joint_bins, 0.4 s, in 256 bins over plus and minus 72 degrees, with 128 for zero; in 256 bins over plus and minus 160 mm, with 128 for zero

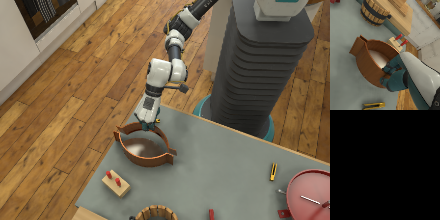R joints 12 43 94 29 -70 26, 492 -501 78, -1 0 -100, 93 -37 -1, 0, tips 14 39 124, 23 52 126, 4 52 125, -10 43 56, -22 42 51. Torso joints 352. Base. Camera 1031 -434 940, -58 -2 -81, -4 100 0

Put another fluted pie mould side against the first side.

130 124 121 125 132 124 0 128 128 128 128 128 128 128 128 128 128 128 128 128 128 128 128 128 128 128
